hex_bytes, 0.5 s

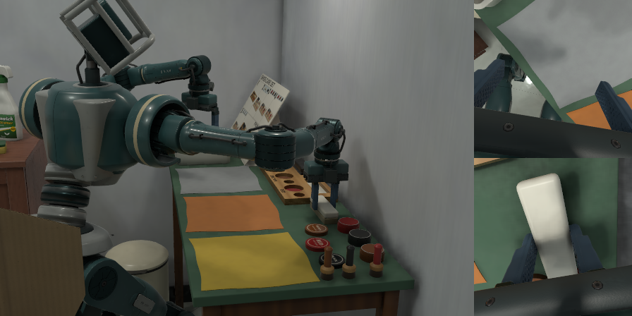R 243 551 1389, 0 100 0, 98 0 18, 40. L -116 429 1710, 0 100 0, 82 0 -57, 110. Base. Camera 584, 0 29 96, 100 -1 0

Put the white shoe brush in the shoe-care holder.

8528116D5800800800B25800800800800800800000800800800
